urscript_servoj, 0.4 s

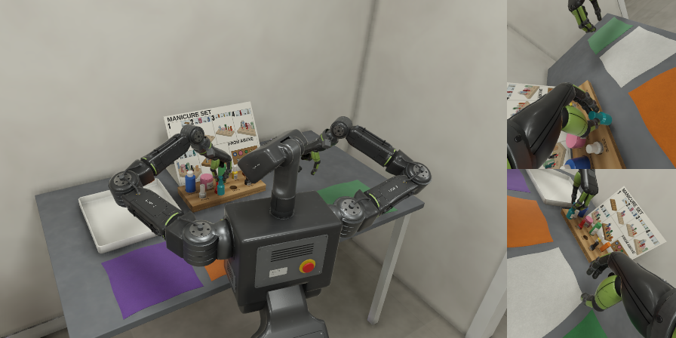R joints 109 76 -83 117 108 -74 -1, 400 -263 181, -2 0 -100, 71 71 -1, 38, tips 15 20 124, 24 73 125, 6 73 125, -10 41 65, -21 39 59. L joints 95 36 -77 94 106 -70 -17, 477 49 148, 0 0 -100, -23 97 0, 10, tips 14 -32 124, 24 -56 125, 6 -59 125, -10 -43 56, -22 -42 51. Torso joints 278. Base. Camera -775 376 967, 81 -29 -51, -31 -95 5
servoj([1.9022, 1.3238, -1.4411, 2.0375, 1.8774, -1.3001, -0.0103]) # right
rq_move(154) # right
set_thumb([0.015, 0.020, 0.124]) # right
set_index([0.024, 0.073, 0.125]) # right
set_middle([0.006, 0.073, 0.125]) # right
set_ring([-0.010, 0.041, 0.065]) # right
set_little([-0.021, 0.039, 0.059]) # right
servoj([1.6550, 0.6208, -1.3386, 1.6468, 1.8447, -1.2276, -0.2948]) # left
rq_move(227) # left
set_thumb([0.014, -0.032, 0.124]) # left
set_index([0.024, -0.056, 0.125]) # left
set_middle([0.006, -0.059, 0.125]) # left
set_ring([-0.010, -0.043, 0.056]) # left
set_little([-0.022, -0.042, 0.051]) # left
set_torso([0.278])
set_base([0.000, 0.000, 0.0000])

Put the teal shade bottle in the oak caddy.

servoj([1.8671, 1.3267, -1.4058, 2.0432, 1.8699, -1.3031, -0.0071]) # right
set_thumb([0.015, 0.019, 0.124]) # right
servoj([1.6421, 0.2740, -1.3253, 1.1136, 1.9288, -1.3525, -0.7376]) # left
rq_move(255) # left
set_thumb([0.015, -0.044, 0.121]) # left
set_index([0.023, -0.050, 0.123]) # left
set_middle([0.006, -0.053, 0.123]) # left
set_torso([0.279])
